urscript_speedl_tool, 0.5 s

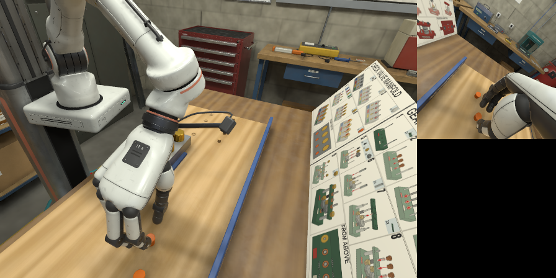R -94 386 241, -1 100 0, -47 0 -88, 27, tips 21 42 177, 34 90 179, 9 90 178, -14 57 93, -31 55 84. Base. Camera 454, 3 58 82, 100 -6 0

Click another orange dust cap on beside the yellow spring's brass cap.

speedl(in_tool([0.000, 0.000, 0.054, 0.00, 0.00, 0.00]), a=5)
rq_move(227)
set_thumb([0.000, 0.014, 0.000])
set_index([-0.001, -0.015, -0.001])
set_middle([0.000, -0.011, 0.000])
set_ring([0.000, 0.000, 0.000])
set_little([0.000, 0.000, 0.000])
set_base([0.000, 0.000, 0.000])
